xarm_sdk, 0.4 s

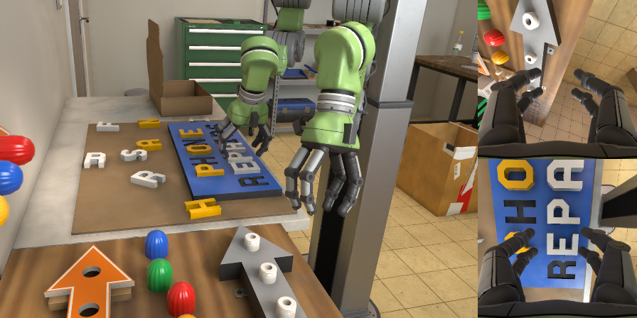R 324 155 900, 2 -31 -95, -100 -4 -1, 70, tips 18 -43 147, 18 44 147, -18 44 147, -18 -43 147. L 305 561 962, 18 31 -93, -95 -20 -25, 50, tips 18 33 147, 18 -33 147, -18 -33 147, -18 33 146. Base. Camera 610 1105 1292, -26 -88 -39, -96 26 6
right.set_servo_cartesian([324.0, 155.5, 900.2, -179.3, -17.9, -87.7])
right.set_gripper_position(475)
right.move_thumb(18.4, -42.6, 146.6)
right.move_index(18.4, 43.8, 146.7)
right.move_middle(-18.4, 43.8, 146.8)
right.move_ring(-18.4, -43.1, 146.6)
left.set_servo_cartesian([305.0, 561.2, 961.6, -164.9, 15.0, -73.8])
left.set_gripper_position(338)
left.move_thumb(18.4, 32.9, 146.8)
left.move_index(18.4, -33.2, 146.6)
left.move_middle(-18.4, -32.7, 146.6)
left.move_ring(-18.4, 32.9, 146.4)
base.move(0.0, 0.0, 0.0)

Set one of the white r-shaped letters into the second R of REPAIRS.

right.set_servo_cartesian([414.9, 149.6, 904.7, -171.0, -4.6, -70.2])
right.set_gripper_position(371)
right.move_thumb(18.4, -34.7, 146.3)
right.move_index(18.4, 32.0, 146.1)
right.move_middle(-18.4, 32.0, 146.1)
right.move_ring(-18.4, -31.5, 145.9)
left.set_servo_cartesian([305.4, 560.2, 961.8, -165.0, 15.0, -73.8])
left.set_gripper_position(341)
left.move_thumb(18.4, 33.0, 146.8)
left.move_index(18.4, -33.7, 146.5)
left.move_middle(-18.4, -33.0, 146.7)
left.move_ring(-18.4, 32.7, 146.9)
base.move(0.0, 0.1, 0.0)
